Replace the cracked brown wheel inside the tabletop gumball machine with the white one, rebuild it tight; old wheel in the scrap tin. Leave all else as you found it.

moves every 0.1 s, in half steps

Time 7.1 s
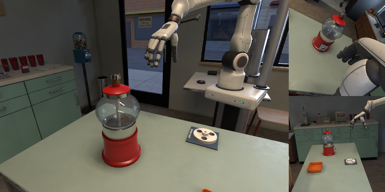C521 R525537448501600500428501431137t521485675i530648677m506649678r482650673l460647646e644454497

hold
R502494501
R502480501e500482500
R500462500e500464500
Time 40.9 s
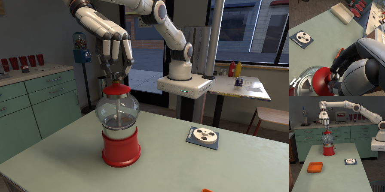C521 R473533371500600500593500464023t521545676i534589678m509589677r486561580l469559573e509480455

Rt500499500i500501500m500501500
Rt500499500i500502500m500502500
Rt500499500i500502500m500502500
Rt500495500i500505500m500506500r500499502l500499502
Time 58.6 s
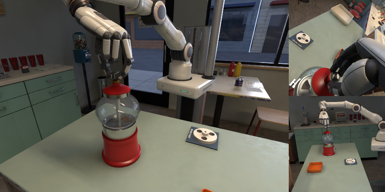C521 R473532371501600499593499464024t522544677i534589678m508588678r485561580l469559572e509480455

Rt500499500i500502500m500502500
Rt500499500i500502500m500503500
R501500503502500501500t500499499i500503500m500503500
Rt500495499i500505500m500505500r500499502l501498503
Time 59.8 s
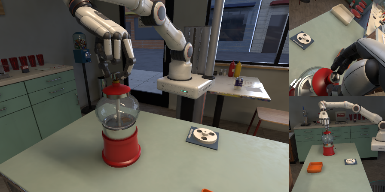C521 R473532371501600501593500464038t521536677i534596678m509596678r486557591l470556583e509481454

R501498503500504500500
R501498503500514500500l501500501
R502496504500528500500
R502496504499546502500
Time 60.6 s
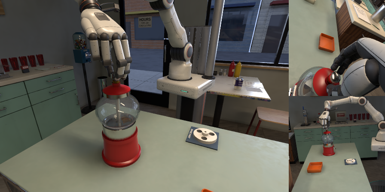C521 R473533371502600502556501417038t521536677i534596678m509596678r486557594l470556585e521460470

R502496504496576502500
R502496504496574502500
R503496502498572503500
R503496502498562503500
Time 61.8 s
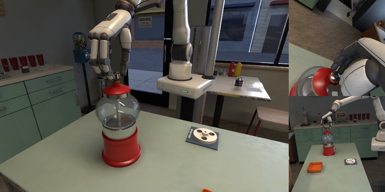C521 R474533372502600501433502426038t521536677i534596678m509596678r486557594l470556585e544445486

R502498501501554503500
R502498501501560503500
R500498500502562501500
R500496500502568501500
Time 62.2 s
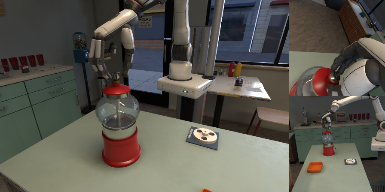C521 R474532371501600500408501461038t521536677i534596678m509596678r486557594l470556585e545447482

R499498502502578501500
R502498501503586502500
R502500501504586500500
R503500499503582499500
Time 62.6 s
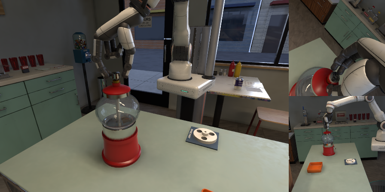C521 R474532371501600500402501521038t521536677i534596678m509596678r486557594l470556585e542454467

R499500502503578499500
R499500502503572499500
R501500503503564499500
R502502501503552499500
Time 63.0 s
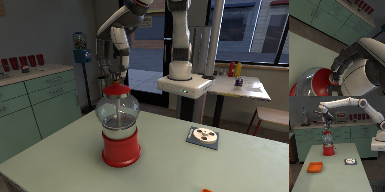C521 R474532371500600500423500564038t521536677i534596678m509596678r486557594l470556585e537467450

R501502503501536498500t500502500i500499500m500499500
R501502503501520498500t500506500i500495500m500495500
Rt500506500
Rt500506500i500495500m500495500
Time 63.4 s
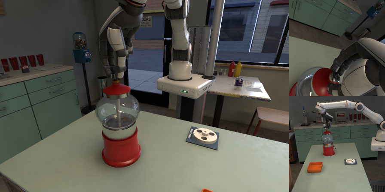C521 R474532371500600500441500581030t522541677i534592678m509592678r486557594l470556585e534475444

R500498504t500505500i500495500m500495500
Rt500507498i499497499m500497499r500500499l500500499
Rt502521493i498491497m500492496r500500496l500500497
Rt503531488i498486495m499487494l501500496
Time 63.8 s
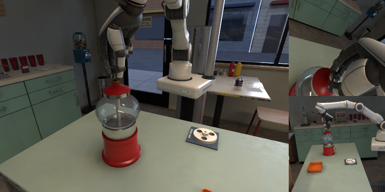C521 R474532371500600501441500580023t522545676i533589678m509589677r486557591l470556583e534475444

Ri498486495r500500496l501501496
R500496504500494500500t503531488i498485495m499486494r500500496l501501496
R499496506500484500500t503534486i497483494m500485493r500501496
R499496506500468500500r500501496l501501497
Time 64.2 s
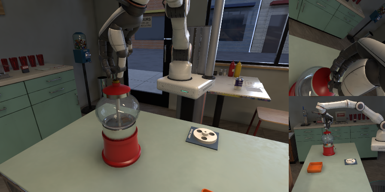C521 R474533371500600501436499577021t522546676i534589677m508588677r486557587l470557578e535473445

R499496506500450500500r500501496l500501497
R499496506497436501500r500501496l500501497
R499496506497426501500t502534487m499486494r499501496l500501497
R500496504497424501500
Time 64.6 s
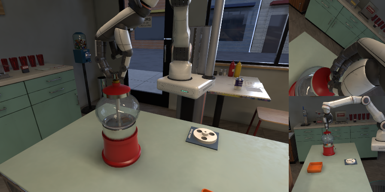C521 R474533371501600502409500541022t522546676i534589677m509588677r486559582l470558574e540459459

R500496504497420501500t502533487i497484495r499502498l500501498
R500496504497416501500t502532488i497485495m500487494
R500496504497414501500
R500496504497414501500t502531489m500488495r500502499
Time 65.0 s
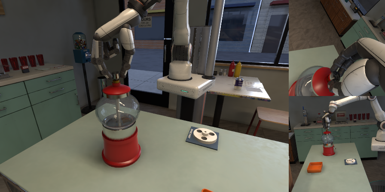C521 R474533371501600502402501480022t522546676i533589677m509588677r485560580l469559573e544449476

R500496504496422500500
R500496504496434500500
R498496503497446501500
R501496503497450501500t501530489i498485495
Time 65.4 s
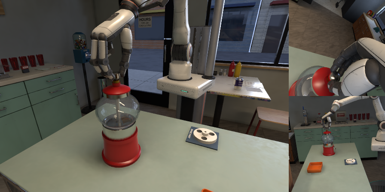C521 R474533372500600502428502431022t522546676i533589677m509588677r486561579l469559572e545446485

R501496503497450498500t501529489
R499496502497452498500i498486495
R499496502498454499500
R501496503498454499500t501531488i498485495
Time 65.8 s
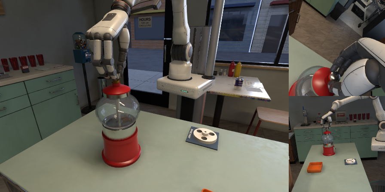C521 R474533372500600502458502409022t522546676i534589677m509588677r486561579l469559572e542446486

R501496503498454499500
R499496502498448499500t501532488m499486494
R500496500498444499500
R502496501498444499500
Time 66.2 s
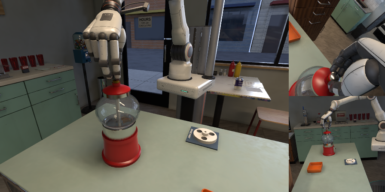C521 R474533372500600501496501400021t522546676i534588677m508588677r486561579l469559572e537448483

R502496501498440499500
R500496500501432498500t501530488m500487494
R500496500501426498500
R502496501501422498500
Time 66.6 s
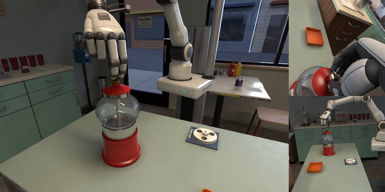C521 R473533371499600500540501408021t522546676i534588677m508588677r486561579l469559572e526454475

R502496501501422498500t501532488
R502496501502426497500
R502496501502432497500t501533487i497485495m500486494
R502496501504440498500
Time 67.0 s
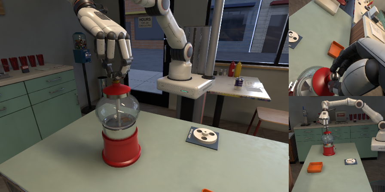C521 R473532371500600499583499444021t522546676i535588677m509588677r486561579l469559572e514469462

R504496500503456499500
R504496500503474499500t501523493i497489497m500490496
R503496502503488499500t500507498i499497499m500497499
Rt500499500i500501500m500501500
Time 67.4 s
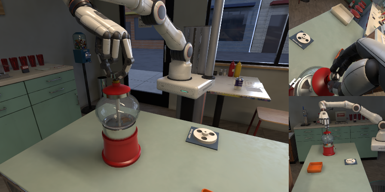C521 R473532371501600499594499465023t523545676i534589678m509589677r486561579l469559572e509480455

Rm500502500
Rt499499500i500502500m500502500
Rt499499500i500502500m500502500
Rt499495500i500505500m500504500r500499502l500499502
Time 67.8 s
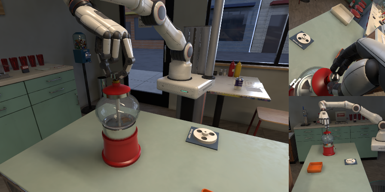C521 R473532371501600500593499464029t522542676i534592677m509591677r486561580l469559572e509480455

Rt499494500m500504500r500497505l501497504
Rr500497509l501497507
Rt500498500m500502500r500500506l501499504
Ri499501500r500499504l501500502
